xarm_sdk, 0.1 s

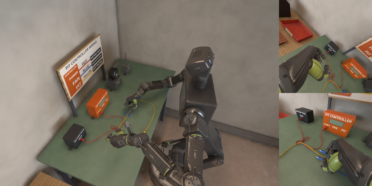R 463 -70 879, 0 51 -86, 100 0 1, 12, tips 17 28 107, 17 66 108, 6 44 75, -10 40 66, -22 39 60. L 477 281 1080, 46 -75 -48, -74 -62 26, 12, tips 17 -28 106, 17 -66 108, 6 -44 74, -10 -40 66, -22 -39 59. Base. Camera 235 816 1963, 12 -70 -70, -98 -18 1
right.set_servo_cartesian([463.4, -70.3, 879.5, 179.6, -30.3, 90.4])
right.set_gripper_position(109)
right.move_thumb(16.9, 27.7, 106.8)
right.move_index(17.4, 66.4, 107.7)
right.move_middle(6.2, 43.7, 74.5)
right.move_ring(-9.8, 39.9, 66.4)
right.move_little(-21.6, 39.4, 59.5)
left.set_servo_cartesian([476.6, 281.1, 1080.1, 152.1, -56.9, -26.4])
left.set_gripper_position(110)
left.move_thumb(17.2, -27.6, 106.2)
left.move_index(17.2, -66.5, 108.0)
left.move_middle(6.1, -43.5, 74.2)
left.move_ring(-9.7, -40.3, 65.9)
left.move_little(-21.5, -38.6, 59.0)
base.move(0.0, 0.0, 0.0)

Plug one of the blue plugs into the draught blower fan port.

right.set_servo_cartesian([463.6, -63.4, 853.7, 179.6, -30.3, 89.5])
right.move_thumb(16.9, 27.6, 106.8)
right.move_index(16.8, 66.1, 107.8)
right.move_middle(6.2, 43.7, 74.7)
right.move_ring(-9.9, 39.9, 66.5)
right.move_little(-21.4, 39.5, 59.5)
left.set_servo_cartesian([476.6, 281.2, 1080.1, 152.2, -57.0, -26.5])
left.move_thumb(17.2, -27.5, 106.9)
left.move_index(16.9, -66.4, 107.9)
left.move_middle(6.1, -43.4, 73.8)
left.move_ring(-9.7, -40.3, 66.1)
left.move_little(-21.3, -38.6, 59.0)
base.move(0.0, -0.2, 0.0)
